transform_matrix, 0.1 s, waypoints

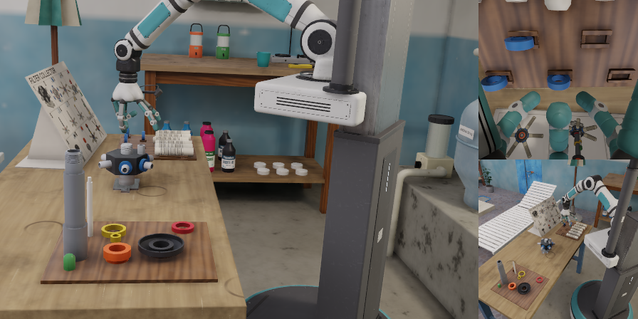R 690 80 58, 0 0 -100, 33 94 0, 98, tips 0 -119 127, 110 -36 130, 18 25 147, 13 -17 93, -29 -10 146. Base. Camera -483 1528 482, 44 -85 -27, -88 -47 6
matrix: -0.945 0.327 -0.004 0.690 0.327 0.945 0.002 0.080 0.005 0.000 -1.000 0.058; gripper: 0.098; thumb: 0.000 -0.119 0.127; index: 0.110 -0.036 0.130; middle: 0.018 0.025 0.147; ring: 0.013 -0.017 0.093; little: -0.029 -0.010 0.146
base: 0.000 0.000 0.000

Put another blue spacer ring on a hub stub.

matrix: -0.945 0.328 -0.004 0.690 0.328 0.945 0.001 0.079 0.004 0.000 -1.000 0.030; gripper: 0.096; index: 0.112 -0.036 0.129; ring: 0.013 -0.016 0.093; little: -0.028 -0.010 0.146
